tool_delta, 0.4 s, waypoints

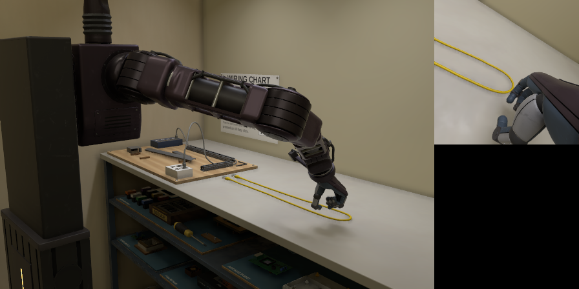R 281 397 1084, -17 98 11, 89 11 43, 13, tips 14 21 90, 14 58 91, 5 37 62, -8 34 56, -17 33 50. Base. Camera 1287, 0 20 98, 100 0 0

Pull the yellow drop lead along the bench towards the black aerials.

R515516503485516518501t500500500i499500500m500500500r500500500l500500500 B500500500
